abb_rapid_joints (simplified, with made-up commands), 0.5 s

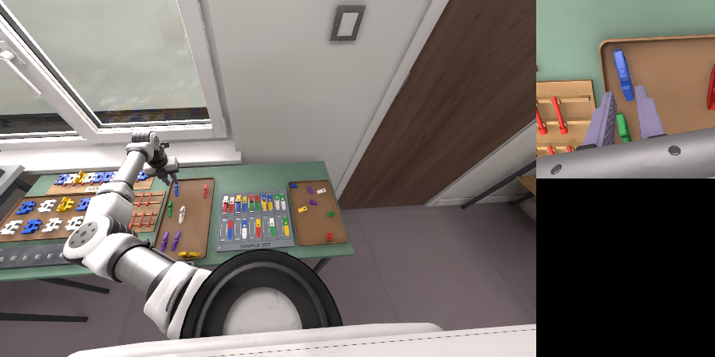R joints -70 77 90 66 103 84 -9, 750 370 68, 0 1 -100, 19 -98 -1, 23. Torso joints 637. Base. Camera 245 -5 721, 61 -4 -79, -6 -100 0
MoveAbsJ [-69.5,76.7,90.4,66.2,102.8,84.5,-8.5], v10, fine, tool0;
g_MoveTo 22.5;
Set_torso [636.9];
Set_base [0.0,0.0,0.0];

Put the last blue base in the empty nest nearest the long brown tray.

MoveAbsJ [-69.6,76.5,90.5,66.3,103.0,84.1,-8.6], v10, fine, tool0;
g_MoveTo 18.5;
